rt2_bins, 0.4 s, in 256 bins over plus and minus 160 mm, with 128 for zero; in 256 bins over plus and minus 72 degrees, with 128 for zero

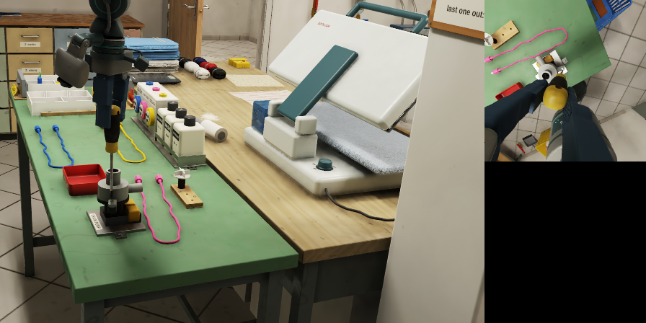R 409 -179 262, -5 0 -100, -77 -63 4, 31. Base. Camera 75 -1369 640, 46 82 -35, 88 -46 8

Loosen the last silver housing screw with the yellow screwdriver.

0 121 144 130 129 128 42 255 128 128 128
